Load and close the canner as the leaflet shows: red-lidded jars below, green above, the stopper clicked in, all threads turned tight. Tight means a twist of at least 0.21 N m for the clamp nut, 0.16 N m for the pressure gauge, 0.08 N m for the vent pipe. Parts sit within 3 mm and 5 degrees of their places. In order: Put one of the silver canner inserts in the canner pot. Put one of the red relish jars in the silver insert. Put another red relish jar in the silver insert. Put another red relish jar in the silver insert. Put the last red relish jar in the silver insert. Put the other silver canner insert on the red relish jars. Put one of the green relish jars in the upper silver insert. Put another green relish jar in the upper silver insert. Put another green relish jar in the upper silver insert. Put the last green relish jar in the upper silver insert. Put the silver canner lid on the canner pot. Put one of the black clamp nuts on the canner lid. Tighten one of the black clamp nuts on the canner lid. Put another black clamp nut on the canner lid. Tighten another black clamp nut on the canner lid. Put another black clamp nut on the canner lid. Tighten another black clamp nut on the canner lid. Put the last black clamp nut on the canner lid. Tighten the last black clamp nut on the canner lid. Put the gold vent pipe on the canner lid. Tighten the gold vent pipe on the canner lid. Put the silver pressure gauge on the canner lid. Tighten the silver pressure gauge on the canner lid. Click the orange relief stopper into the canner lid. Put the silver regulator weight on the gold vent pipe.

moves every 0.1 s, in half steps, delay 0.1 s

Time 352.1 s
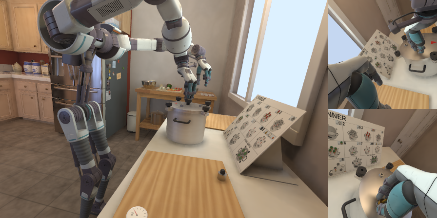C514 R538533478499600505532505405008t520542653i534571654m508571654e486423412 L569515531500600500455500589037t521481654i521403655m509445593e485442639

R501502502500480500500t500499500i500501500m500501500
R501502502501472502500i500501500m500501500
R500502500501456502500t500496500i500504500m500504500
R499500498501440502500m500504499
R499500498501416502500m500504499e464484439
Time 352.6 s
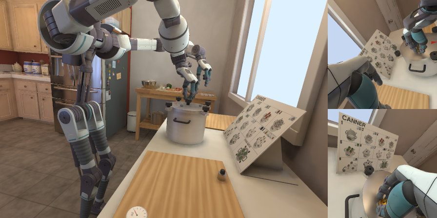C514 R538533479497600503563505422016t520539653i534575654m508575654e483421406 L570515531500600500455500589037t521481654i521403655m509445593e485442639

R499500498503396500500t500499500m500503500e452482421
R496500498503386500500t501500500i500501500m501502501e444490409
R495504497504388502500i500502500e444500409
R499500496506398500500e450498425
R500498497506410500500
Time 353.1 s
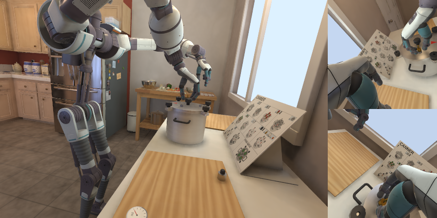C514 R538533478495600498599505510019t521538653i534578654m509578655e470418386 L569514531500600500455500589037t521481654i521403655m509445593e485442639

R499500498504422502500e471486469
R502496499503442500500
R502498499503458500500e491468511
R499500498504464502500e498458528
R502498499504466502500
